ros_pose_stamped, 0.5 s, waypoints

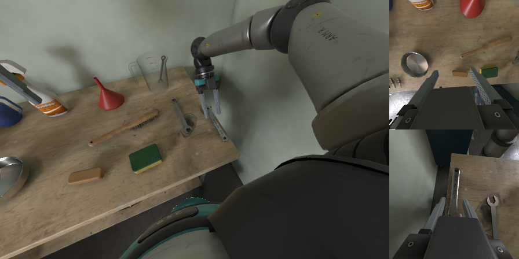R 367 -228 34, -58 0 -82, 0 100 0, 43. L 410 261 234, 0 0 -100, 0 -100 0, 80. Camera 75 -27 433, 51 -21 -83, -39 -92 0
right_pose: {position: {x: 0.3670, y: -0.2276, z: 0.0336}, orientation: {x: -0.001, y: -0.953, z: 0.001, w: 0.303}}
right_gripper: {position: 0.0434}
left_pose: {position: {x: 0.4096, y: 0.2607, z: 0.2343}, orientation: {x: 1.000, y: 0.000, z: 0.000, w: 0.000}}
left_gripper: {position: 0.0800}

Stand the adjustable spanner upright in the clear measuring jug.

right_pose: {position: {x: 0.3656, y: -0.2284, z: 0.0119}, orientation: {x: -0.001, y: -0.954, z: 0.003, w: 0.298}}
left_pose: {position: {x: 0.4095, y: 0.2607, z: 0.2344}, orientation: {x: 1.000, y: 0.000, z: 0.000, w: 0.000}}
